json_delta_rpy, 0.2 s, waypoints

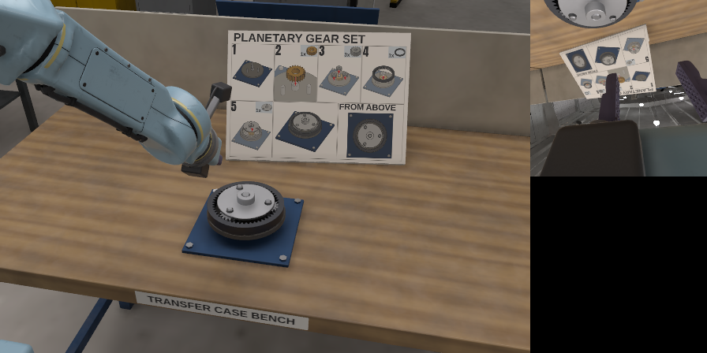R 448 -329 197, 72 -4 -69, 5 100 0, 60. Base. Camera -240 -557 644, 81 17 -56, 20 -98 0

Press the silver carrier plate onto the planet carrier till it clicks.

{"done": true}
